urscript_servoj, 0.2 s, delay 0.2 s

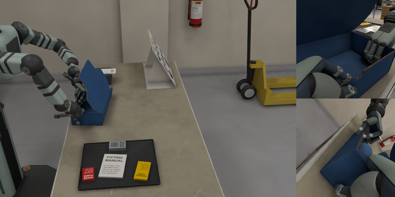R joints 104 22 8 90 -32 -24 -97, 452 -141 20, 1 13 -99, 1 99 13, 6, tips 13 34 103, 17 52 105, 4 52 105, -10 52 102. L joints 44 47 107 110 24 14 -59, 420 7 58, -25 -70 -67, -95 30 4, 0, tips 12 -34 104, 18 -44 105, 3 -42 105, -12 -39 102. Torso joints 826. Base. Camera 864 -1530 975, -3 86 -50, 100 2 -1
servoj([1.8083, 0.3883, 0.1384, 1.5733, -0.5646, -0.4182, -1.6963]) # right
rq_move(236) # right
set_thumb([0.013, 0.034, 0.103]) # right
set_index([0.017, 0.052, 0.105]) # right
set_middle([0.004, 0.052, 0.105]) # right
set_ring([-0.010, 0.052, 0.102]) # right
servoj([0.7680, 0.8143, 1.8603, 1.9215, 0.4217, 0.2414, -1.0317]) # left
rq_move(255) # left
set_thumb([0.012, -0.034, 0.104]) # left
set_index([0.018, -0.044, 0.105]) # left
set_middle([0.003, -0.042, 0.105]) # left
set_ring([-0.012, -0.039, 0.102]) # left
set_torso([0.826])
set_base([0.000, 0.000, 0.0000])

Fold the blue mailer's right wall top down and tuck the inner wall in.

servoj([1.7697, 0.3662, 0.1388, 1.5474, -0.5366, -0.3999, -1.6899]) # right
rq_move(255) # right
set_thumb([0.013, 0.039, 0.101]) # right
set_index([0.017, 0.050, 0.104]) # right
set_middle([0.004, 0.051, 0.104]) # right
set_ring([-0.010, 0.051, 0.101]) # right
servoj([0.7258, 0.8200, 1.8789, 1.9429, 0.3789, 0.2548, -1.1042]) # left
rq_move(254) # left
set_thumb([0.012, -0.070, 0.079]) # left
set_index([0.015, -0.024, 0.094]) # left
set_middle([0.004, -0.031, 0.099]) # left
set_ring([-0.009, -0.032, 0.098]) # left
set_torso([0.825])
set_base([0.000, 0.000, -0.0002])
